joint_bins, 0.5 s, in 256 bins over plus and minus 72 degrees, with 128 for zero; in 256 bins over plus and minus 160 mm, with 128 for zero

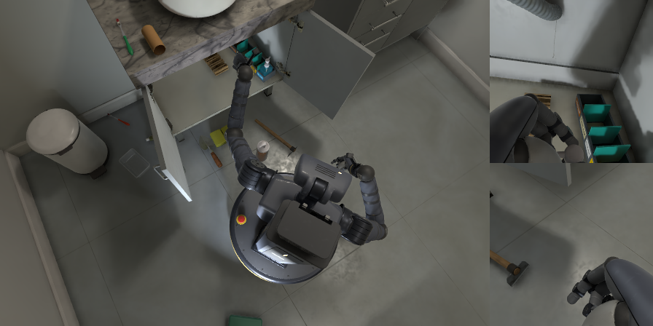R joints 21 33 -26 136 51 -96 72, 380 -80 273, -30 55 -78, 94 0 -35, 22, tips 14 22 124, 15 73 125, 6 44 74, -10 40 66, -21 39 59. L joints 41 37 12 96 10 -90 73, 619 542 447, 68 -16 -71, -22 -98 0, 8, tips 15 -30 124, 15 -61 125, 7 -45 63, -10 -43 56, -22 -41 51. Torso joints 23. Base. Camera -247 104 1621, 30 15 -94, 48 -88 1

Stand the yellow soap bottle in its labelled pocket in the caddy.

128 128 128 128 128 128 128 57 128 128 128 128 128 128 128 128 128 128 128 128 128 128 128 156 120 112 86 118 149 127 0 128 128 128 128 128 128 128 128 128 128 128 128 128 128 128 128 128 128 128
